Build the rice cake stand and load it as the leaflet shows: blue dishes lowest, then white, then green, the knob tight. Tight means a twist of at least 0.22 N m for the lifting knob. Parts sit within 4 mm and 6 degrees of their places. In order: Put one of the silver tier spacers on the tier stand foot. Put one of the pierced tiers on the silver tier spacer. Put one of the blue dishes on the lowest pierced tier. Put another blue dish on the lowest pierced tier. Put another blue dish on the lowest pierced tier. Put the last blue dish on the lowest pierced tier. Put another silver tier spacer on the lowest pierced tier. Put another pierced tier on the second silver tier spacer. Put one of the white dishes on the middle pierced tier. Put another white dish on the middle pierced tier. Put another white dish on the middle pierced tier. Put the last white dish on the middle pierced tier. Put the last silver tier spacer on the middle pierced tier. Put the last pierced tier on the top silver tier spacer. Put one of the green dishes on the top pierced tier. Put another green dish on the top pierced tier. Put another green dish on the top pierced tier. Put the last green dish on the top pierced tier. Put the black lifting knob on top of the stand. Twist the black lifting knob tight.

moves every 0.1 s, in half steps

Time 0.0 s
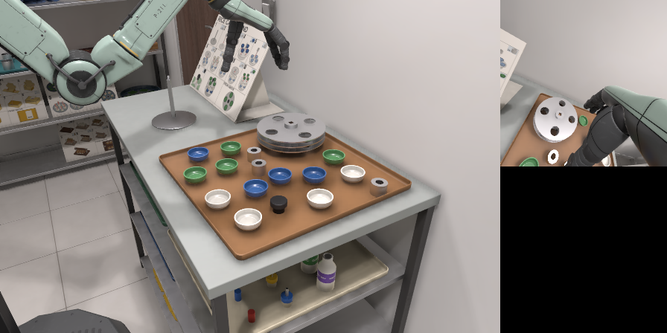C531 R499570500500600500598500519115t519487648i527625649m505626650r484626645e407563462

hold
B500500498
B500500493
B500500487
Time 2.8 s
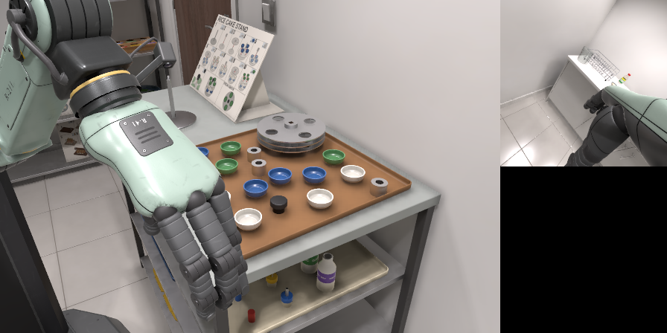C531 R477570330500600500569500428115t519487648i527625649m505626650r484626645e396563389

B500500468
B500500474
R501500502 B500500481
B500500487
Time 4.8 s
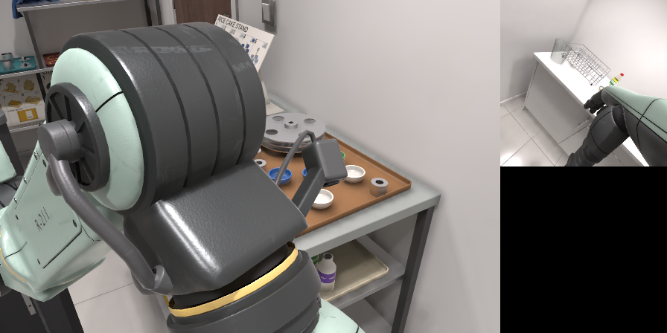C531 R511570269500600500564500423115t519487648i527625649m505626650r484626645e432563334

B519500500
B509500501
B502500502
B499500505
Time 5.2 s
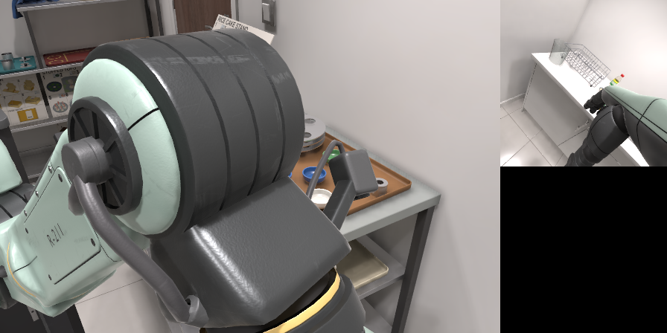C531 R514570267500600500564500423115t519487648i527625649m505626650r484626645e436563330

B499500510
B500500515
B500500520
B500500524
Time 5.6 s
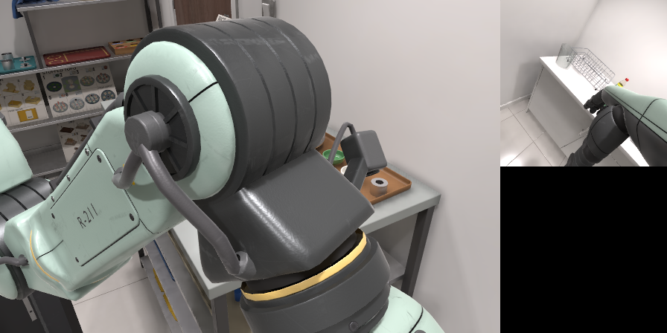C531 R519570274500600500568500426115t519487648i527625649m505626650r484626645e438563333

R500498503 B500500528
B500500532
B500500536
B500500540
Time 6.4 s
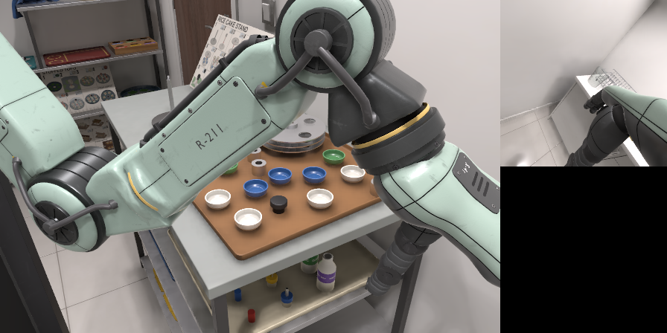C531 R540570310500600500583500444115t519487648i527625649m505626650r484626645e448563349

B500500556
B500500559
B500500562
R501498502 B500500564
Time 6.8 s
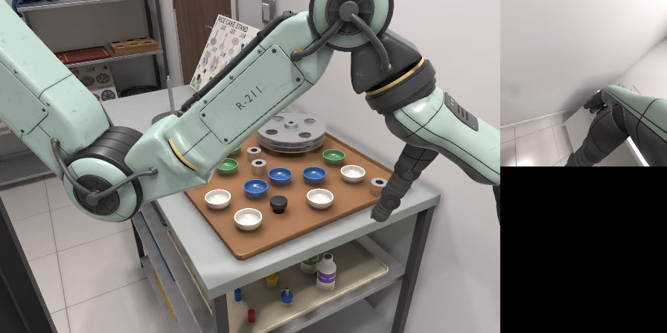C531 R551570345500600500592500462115t519487648i527625649m505626650r484626645e453563362

B500500565
B500500567
B500500568
B500500570
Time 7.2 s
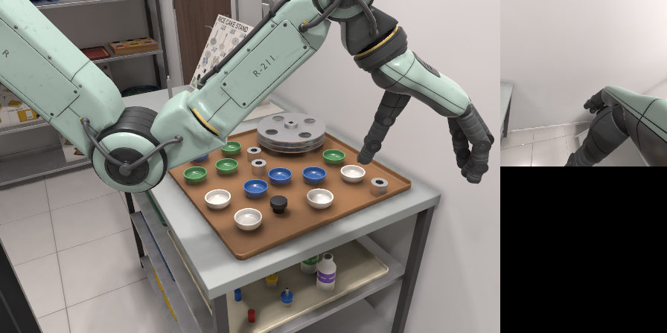C531 R555570382500600500598500482115t519487648i527625649m505626650r484626645e455563378

B500500571
R498500501 B500500570
B500500570
B500500570
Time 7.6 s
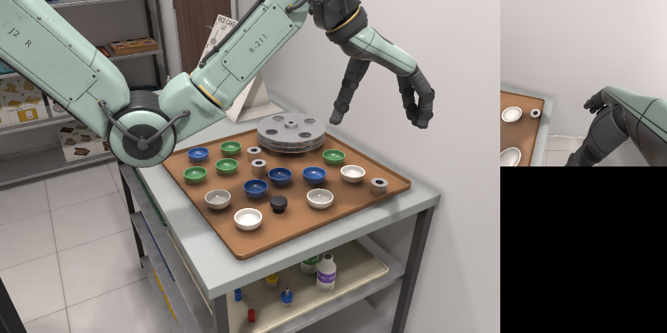C531 R551570421500600500600500504115t519487648i527625649m505626650r484626645e454563395

B500500570
B500500569
B500500568
B500500567
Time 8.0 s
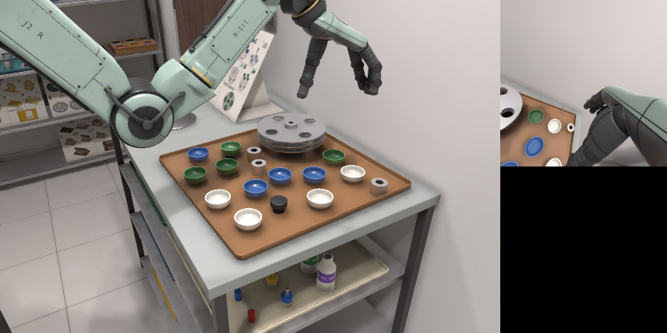C531 R540570453500600500598500522115t519487648i527625649m505626650r484626645e449563411

B500500565
B500500563
B500500561
B500500558
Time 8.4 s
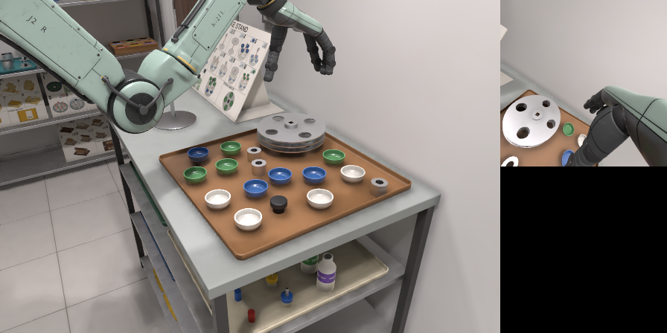C531 R521570487500600500590500543115t519487648i527625649m505626650r484626645e442563425

R500500497 B500500555
B500500553
B500500550
B500500546
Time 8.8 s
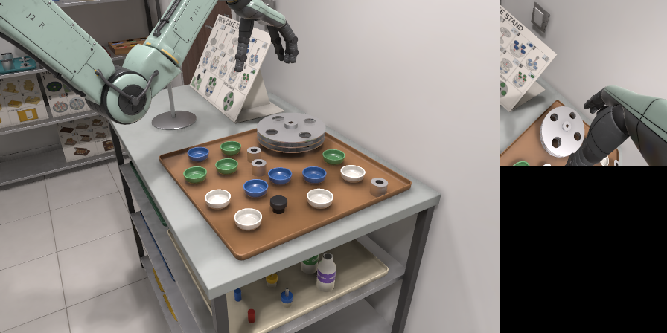C531 R503570508500600500583500556115t519487648i527625649m505626650r484626645e434563435

B500500542
B500500539
B500500535
R502500499 B500500531
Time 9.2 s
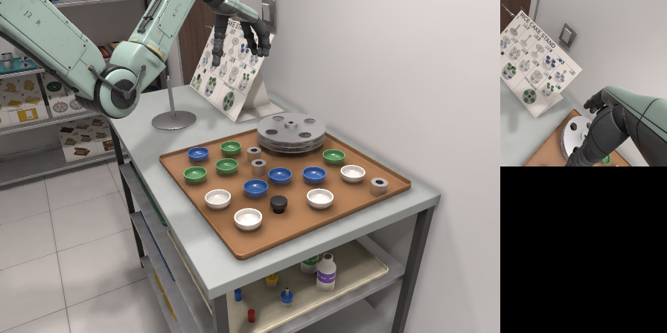C531 R487570522500600500575500566115t519487648i527625649m505626650r484626645e427563442

B500500526
B500500522
B500500518
R502498499 B500500513
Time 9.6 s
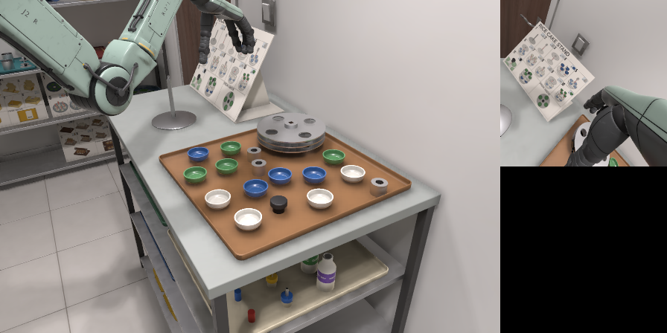C531 R478570528500600500571500570115t519487648i527625649m505626650r484626645e423563445

B500500508
R502500499 B500500504
hold
hold
hold
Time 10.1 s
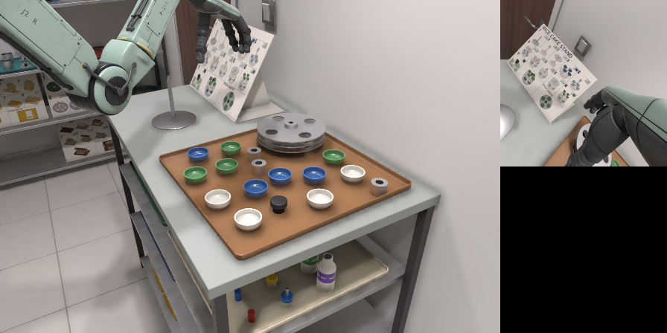C531 R477570529500600500570500571115t519487648i527625649m505626650r484626645e422563446

Ri499500500m500497500
Ri497500500m500477497r500485501
Ri494500500m501444479r500454492
Ri494500499m502434451r502428461
Rm502453446r503439441
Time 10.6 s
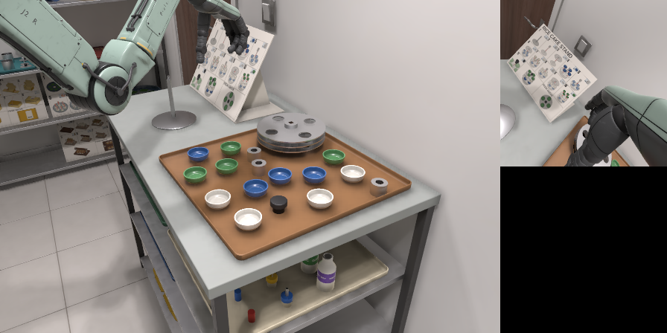C531 R477570529500600500570500571091t519487648i522624649m506571629r484578636e422563446

Ri498501499m502482462r503470448
hold
Rm500499495r500499491
Rt500501500i499501500r500500494
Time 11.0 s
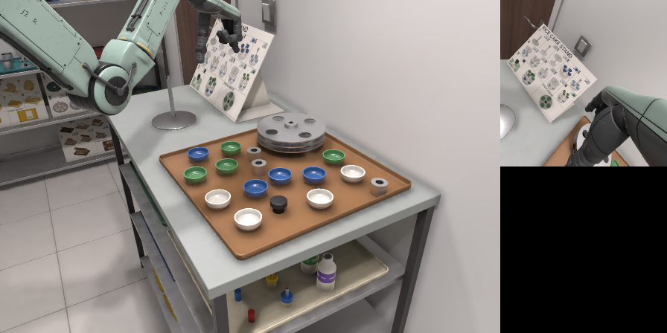C531 R477570529500600500570500571080t520487647i520620650m508553591r487548584e422563446

R505500491t500504501i499498500m500500499
R509502477503500503500t500507501i500494500
R518518459507502505500t500509501i500491500
R527538442508502506500t500511500i500490499
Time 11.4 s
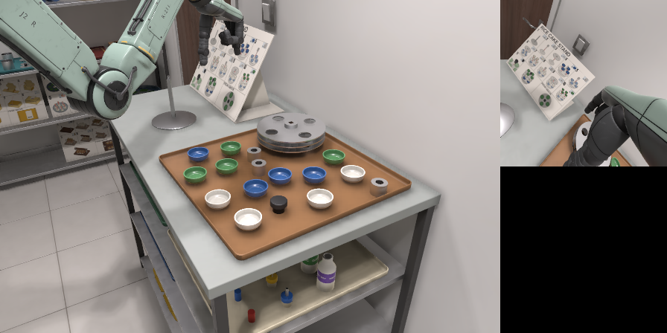C531 R479572525498600502571500571070t520494649i520613650m508553590r487548580e423565442

R531552431510502510500t500511500i500490500
R533560427513504510500t500511500i500490500
R533562427513504510500t500511500i500494500
R533562427514504511500t500510500i500495500
